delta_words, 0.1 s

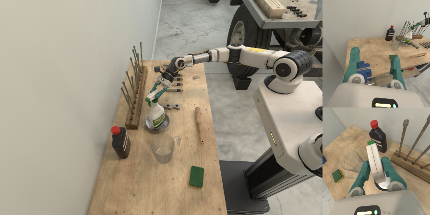R -59 618 590, -63 50 -60, -69 0 73, 23. L 368 551 -67, -92 14 36, 38 18 91, 72. Camera 1801, -4 78 63, 100 5 0

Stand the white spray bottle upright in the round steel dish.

R right 1 down 8 tipaway 0 close 23 L right 1 tipaway 0
